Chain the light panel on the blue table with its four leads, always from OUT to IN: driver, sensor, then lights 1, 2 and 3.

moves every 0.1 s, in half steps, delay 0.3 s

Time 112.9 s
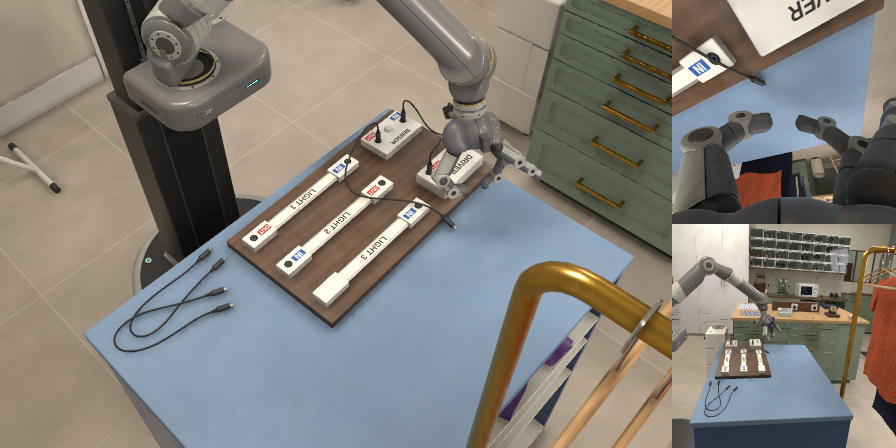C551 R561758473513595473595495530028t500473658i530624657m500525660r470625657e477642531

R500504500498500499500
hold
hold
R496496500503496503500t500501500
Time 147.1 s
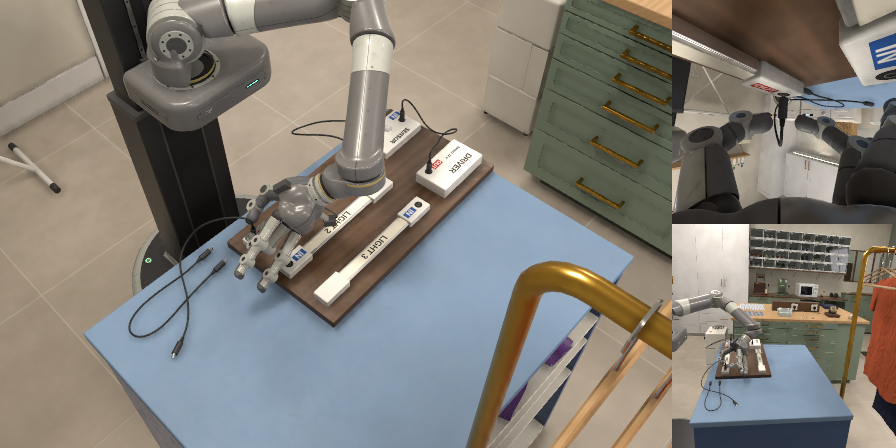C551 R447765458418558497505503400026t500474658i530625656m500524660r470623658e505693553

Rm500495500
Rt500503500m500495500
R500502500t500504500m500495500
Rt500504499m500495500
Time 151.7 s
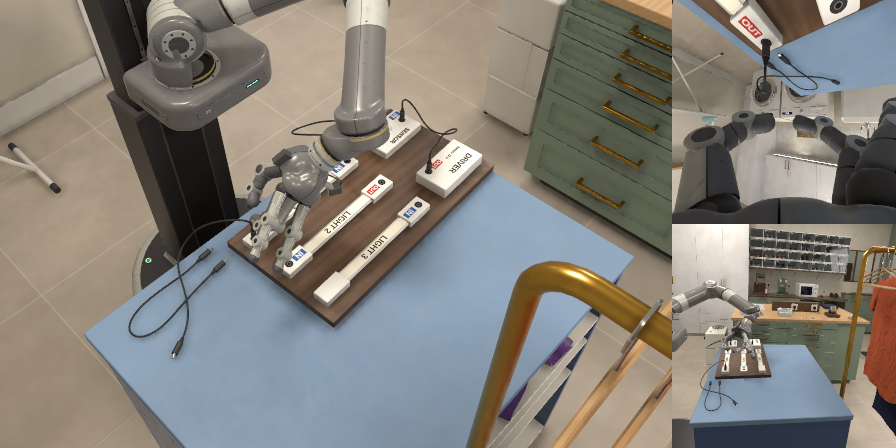C551 R451741450426564480526501403021t500477658i530624657m500521660r470625657e500675559

R450502398499460487500
R451522402502458486500
R458546415504460486500
R465564429503462488500e426440405
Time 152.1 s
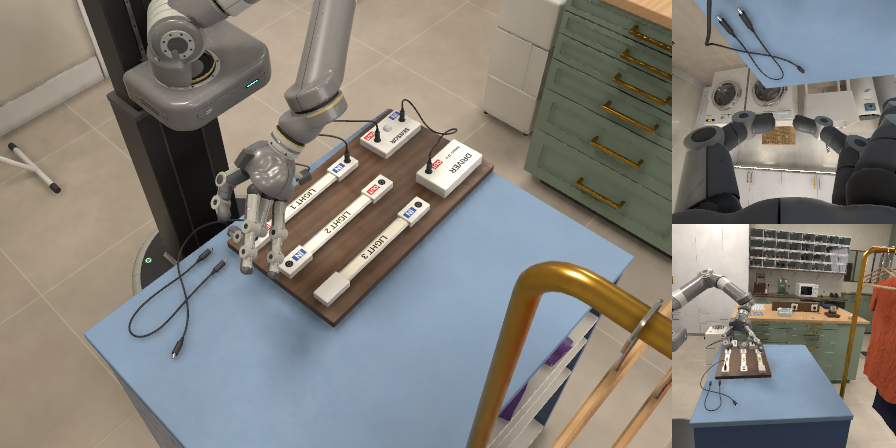C551 R442731430442571461553497415021t500477658i530624657m500521660r470625657e491657552

R475572448502468490500e438464417
R483572464502474490500e447478425
R487572470502476490500e444480423
R487572475503480493500e432478421
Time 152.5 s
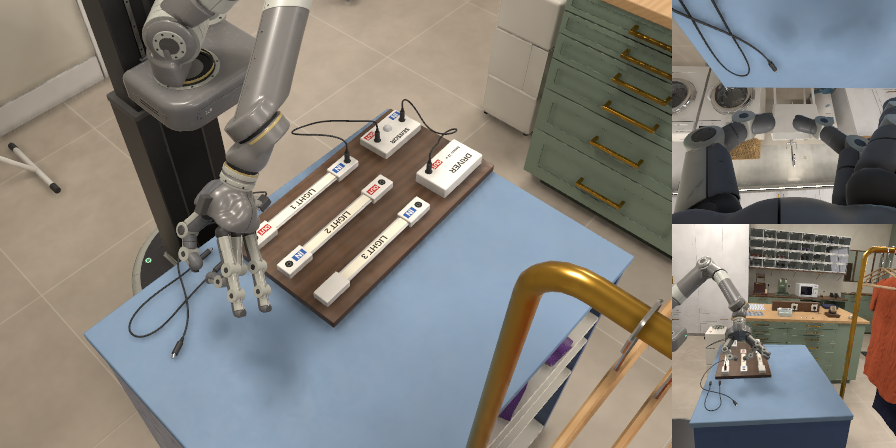C551 R433741411462578450575493434021t500477658i530625657m500521660r470625657e477641532

R487566479502484494500e429482426
R494548489501490494500
R501530498502496496500
R504516502501498498500
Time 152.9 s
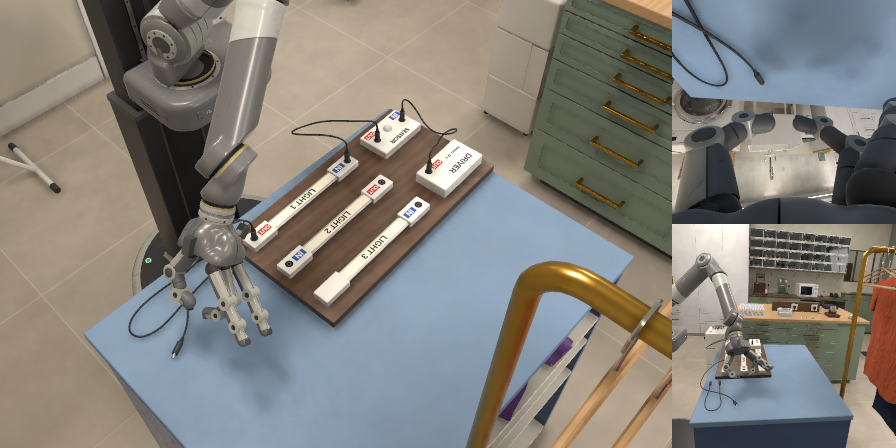C551 R430754404474580446584491446021t500477658i530625657m500521660r470625657e465638515

R502506501
hold
hold
R488506503503498499500
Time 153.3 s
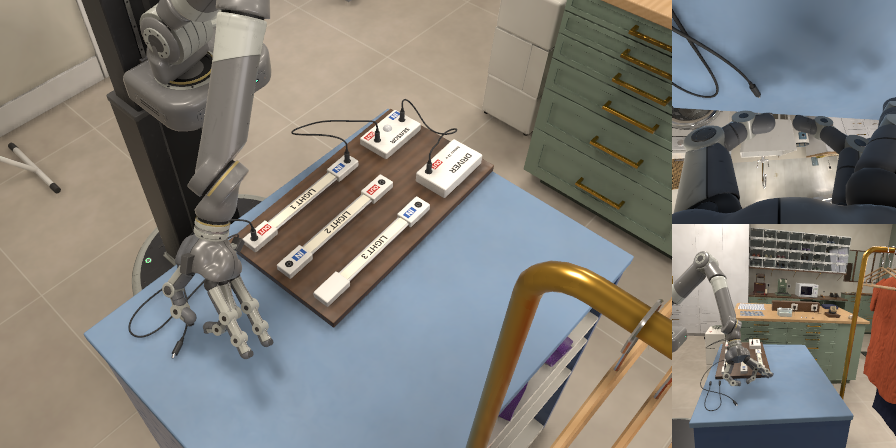C551 R429763402480581445587489452021t500477658i530625657m500521660r470625657e459637507

R473514506505498498500
R459526509506496496500
R452536510506494496500
R459542509
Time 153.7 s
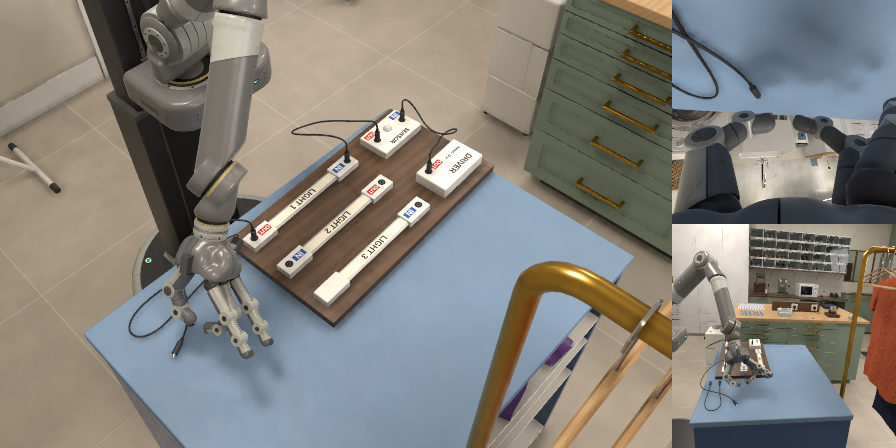C551 R428764402480582446587489452021t500477658i530625657m500521660r470625657e457636506

R473546506503498497500
R488544502
R494538498
R498526499
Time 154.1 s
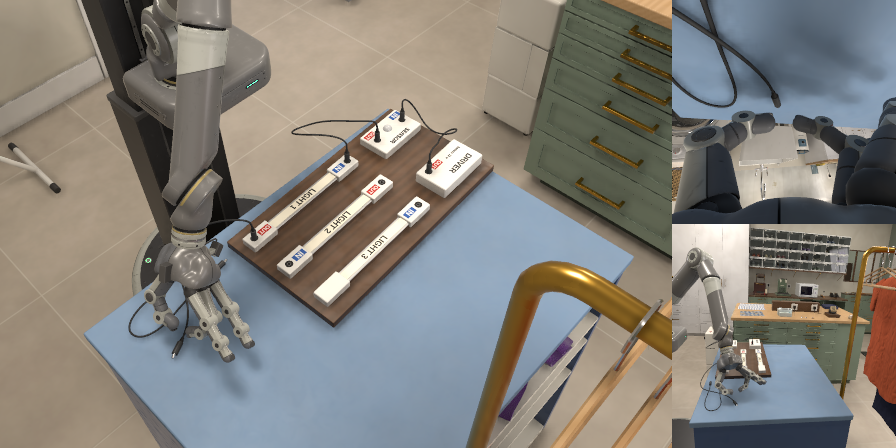C551 R419772404483584448588489454021t500477658i530625657m500521660r470625657e444634497

R500516500
R500508500
hold
Rt500499501
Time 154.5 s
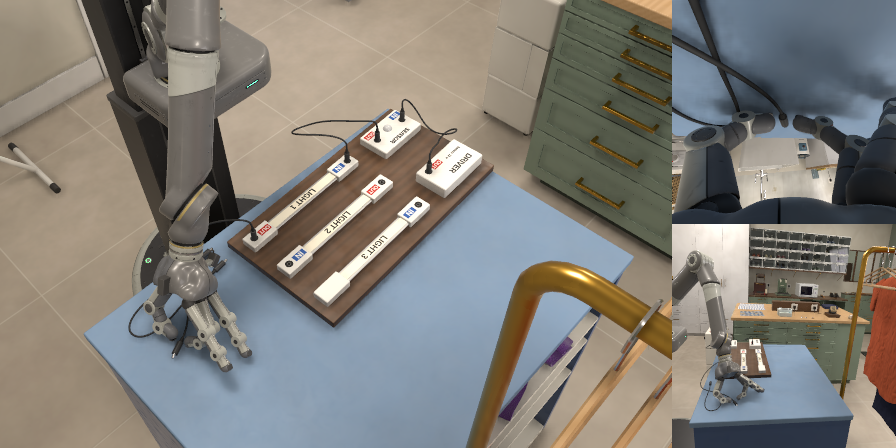C551 R417780404484585449588489454021t500477658i530625657m500521660r470625657e440638491

Rt500503501m500495500
hold
Rt500503501m500495500
Rt500503501m500495500
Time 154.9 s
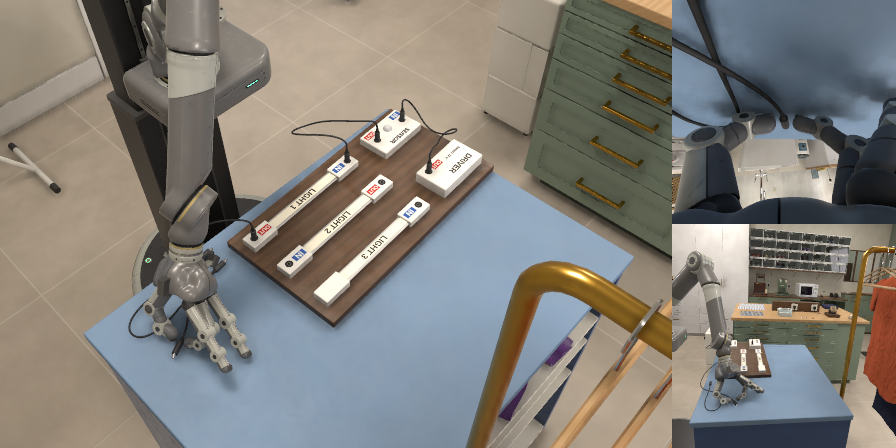C551 R417780404484585449588489455020t500478657i530625657m500521660r470625657e439638490

Rm500495500
Rt500503501m500495500
Rt500503501m500495500
Rt500503501m500495500
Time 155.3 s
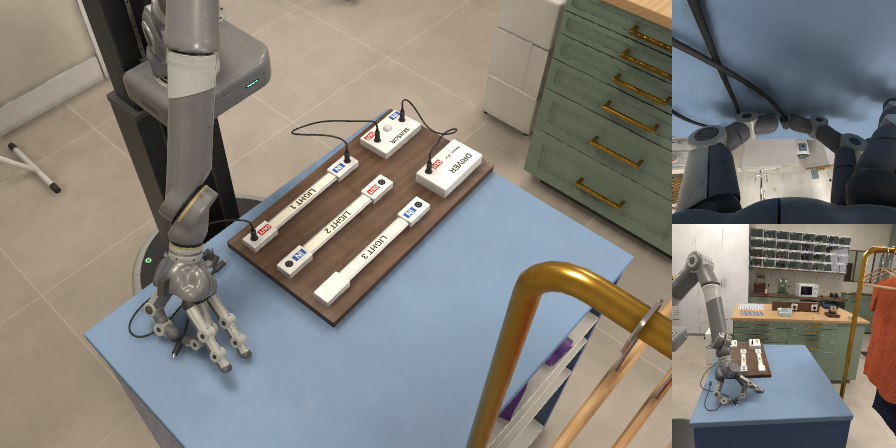C551 R417780404484585449588489455011t500481657i530625657m500516660r470625657e439638490

Rt500501499m500495497
Rt500509495i500495505m500483489r500497503
Rt500516490i500493506m500473480r500493506
Rt500519488i500493506m500470476r500493506
